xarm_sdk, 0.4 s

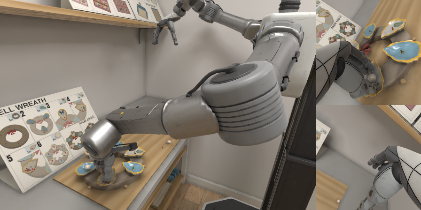R 562 16 1311, 0 0 -100, 100 0 0, 104, tips 9 -10 133, 25 112 135, 7 113 135, -11 113 131. L 494 540 884, 0 0 -100, -77 64 0, 29, tips 15 -28 134, 26 -73 135, 7 -74 134, -10 -44 70. Base. Camera 101 905 1336, 45 -82 -35, -87 -49 3
right.set_servo_cartesian([562.4, 15.7, 1311.2, -179.9, 0.1, 90.0])
right.set_gripper_position(850)
right.move_thumb(8.8, -10.0, 133.1)
right.move_index(24.9, 112.2, 134.9)
right.move_middle(6.5, 112.7, 135.3)
right.move_ring(-11.4, 113.1, 131.3)
left.set_servo_cartesian([494.1, 539.8, 883.7, 179.9, 0.1, -129.7])
left.set_gripper_position(236)
left.move_thumb(14.9, -28.4, 133.9)
left.move_index(26.0, -73.0, 135.4)
left.move_middle(7.0, -73.8, 134.3)
left.move_ring(-10.5, -43.9, 70.4)
base.move(0.0, 0.0, 0.0)

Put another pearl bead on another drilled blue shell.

right.set_servo_cartesian([562.8, 16.1, 1311.1, -179.8, 0.1, 90.0])
left.set_servo_cartesian([493.3, 533.3, 910.4, 179.9, 0.1, -129.7])
left.set_gripper_position(261)
left.move_thumb(14.8, -27.3, 134.8)
left.move_index(26.0, -73.3, 135.5)
left.move_middle(6.0, -75.8, 136.3)
left.move_ring(-10.3, -44.0, 70.7)
base.move(0.2, 0.1, 0.0)
